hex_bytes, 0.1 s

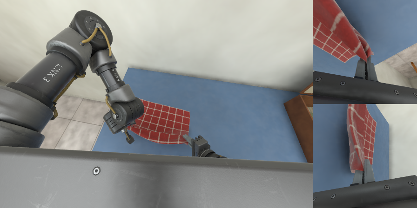R 144 618 165, -40 58 70, -15 -80 58, 2. L -160 613 240, -10 94 33, -96 0 -30, 2. Base. Head 3 60. Camera 755, 0 87 50, 100 0 0

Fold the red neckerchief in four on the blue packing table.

8177E37EA800800800F858248167FA800800800FFF800800800800800
